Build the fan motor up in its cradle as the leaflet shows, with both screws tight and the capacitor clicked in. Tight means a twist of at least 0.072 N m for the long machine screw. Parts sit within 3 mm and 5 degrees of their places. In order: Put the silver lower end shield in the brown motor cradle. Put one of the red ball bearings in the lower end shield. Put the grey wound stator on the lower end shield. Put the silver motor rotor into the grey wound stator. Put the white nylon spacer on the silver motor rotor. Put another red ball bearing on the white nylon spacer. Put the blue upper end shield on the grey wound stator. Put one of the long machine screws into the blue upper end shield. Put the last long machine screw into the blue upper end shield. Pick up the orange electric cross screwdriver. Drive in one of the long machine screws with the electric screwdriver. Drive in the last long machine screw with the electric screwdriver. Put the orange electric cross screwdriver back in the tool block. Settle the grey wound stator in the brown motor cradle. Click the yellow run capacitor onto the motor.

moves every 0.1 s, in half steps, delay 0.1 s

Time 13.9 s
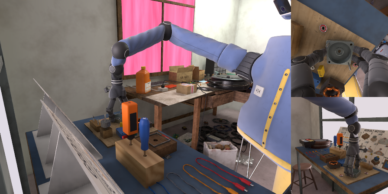C515 R462590489500600499550500586073t500452676i515547678m485547678e535470563

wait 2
R502478498i500483497m500483497e504488498
R504456498
R509434488500502500500
R517426477500504500500
R532442451500508500500
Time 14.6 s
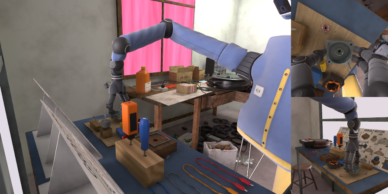C515 R463582488500600499551501586072t500452676i515547678m485547678e537466563

R549466426502512500500e493480474
R556484415502514500500e486486467
R556486415500514500500e484490467
R558488415498514498500e482492467
R558488415498514498500e480492463
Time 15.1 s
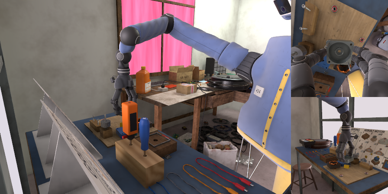C515 R473574472499600500559500581072t500452676i515547678m485547678e535460556

R558490415498514498500e478494459
R558492415500512500500
R558494415500512500500
R558498413498514498500
R556500413498514498500e474500447
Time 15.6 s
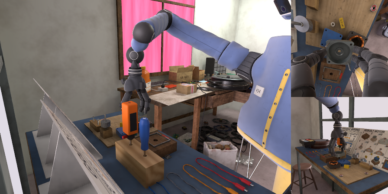C515 R490571447499600500570500572072t500452676i515547678m485547678e529456543

R556502415498514500500e475496441
R556502415498514500500e475498441
R556504421498512498500e477502441
R547506432500510498500
R536510448500508500500
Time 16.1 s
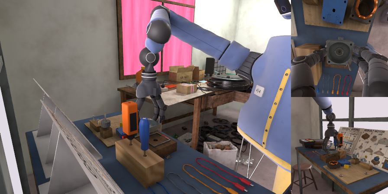C515 R504573424499600500579501562072t500452676i515547678m485547678e522455526

R521516469498504500500
R511518488
R504510498
R502502498
hold
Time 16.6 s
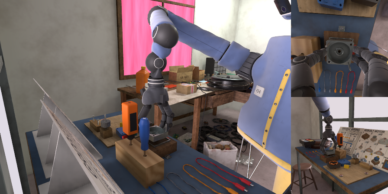C515 R509577417500600500581501559072t500452676i515547678m485547678e519457519

hold
hold
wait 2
R504500500502502504500
R504504500502502508500
R506506500502500508500
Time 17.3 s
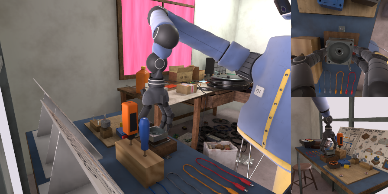C515 R509577417498600500581502558072t500452676i515547678m485547678e519457519

R506506500504500508500
R506508500
R504510498
R506506498
R508502498
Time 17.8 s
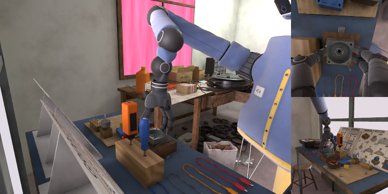C515 R510580417494600502581504558072t500452676i515547678m485547678e518457517

hold
R504498498500500498500
R502500498498500496500
R500500498498500496500
R500500498500500496500
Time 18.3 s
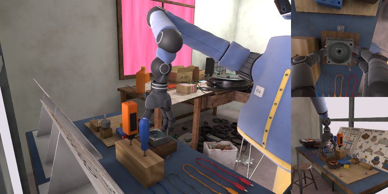C515 R510581417495600501581503558072t500452676i515546678m485546678e518458517

R500500498500500496500
R500502498500500496500
R500502500500500496500
R500502500498500496500
R500500498498500496500
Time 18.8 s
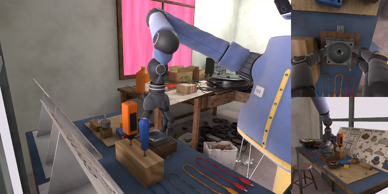C515 R510582417499600501581500558072t500452676i515546678m485546678e517460518

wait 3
Rt500511499i500491499m500491499
Rt500501500i500499500m500499500
Rt500498500i500501500m500501500
Rt500497500i500503500m500503500
Rt500497500i500504500m500504500
Rt500493500i500508500m500508500
Ri500506500m500506500
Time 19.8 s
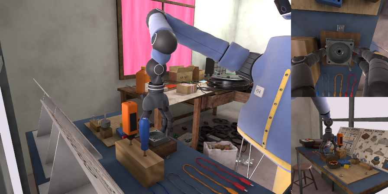C515 R510582417501600500581500558079t500449676i515550678m485550678e517461519

Rt500496500
hold
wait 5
R502490498
R502474498e510484504
R502460498
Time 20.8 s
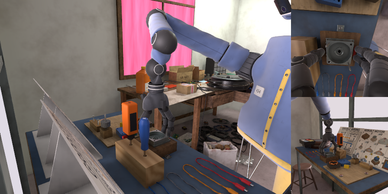C515 R510582417501600500581499558090t500443676i515555678m485555678e517460519

R502454498
R502460498
R502472500
R502482498
R502490498
